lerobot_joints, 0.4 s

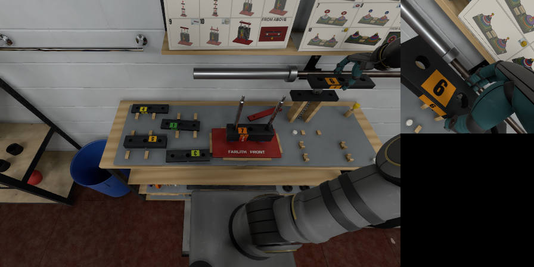R joints 87 30 60 77 -5 55 -36, 473 -297 390, 0 0 -100, 100 0 0, 48, tips 13 9 105, 18 69 105, 4 71 105. Torso joints 589. Base. Head 0 57. Camera 16 154 787, 54 0 -84, 0 -100 0
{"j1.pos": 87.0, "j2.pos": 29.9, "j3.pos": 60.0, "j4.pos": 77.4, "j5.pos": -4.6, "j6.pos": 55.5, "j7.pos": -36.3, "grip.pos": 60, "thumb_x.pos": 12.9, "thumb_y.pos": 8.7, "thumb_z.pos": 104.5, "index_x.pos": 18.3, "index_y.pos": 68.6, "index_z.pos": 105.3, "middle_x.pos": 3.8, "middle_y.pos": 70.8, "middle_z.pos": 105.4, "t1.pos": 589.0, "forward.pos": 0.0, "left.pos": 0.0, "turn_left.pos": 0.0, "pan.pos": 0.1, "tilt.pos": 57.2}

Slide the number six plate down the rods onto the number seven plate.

{"j1.pos": 87.2, "j2.pos": 30.0, "j3.pos": 60.1, "j4.pos": 76.8, "j5.pos": -4.5, "j6.pos": 56.1, "j7.pos": -36.5, "grip.pos": 42, "thumb_x.pos": 16.6, "thumb_y.pos": 51.2, "thumb_z.pos": 90.3, "index_x.pos": 17.3, "index_y.pos": 40.7, "index_z.pos": 98.2, "middle_x.pos": 3.5, "middle_y.pos": 54.1, "middle_z.pos": 101.8, "t1.pos": 589.3, "forward.pos": 0.8, "left.pos": 106.9, "turn_left.pos": -0.3, "pan.pos": 0.0, "tilt.pos": 57.2}
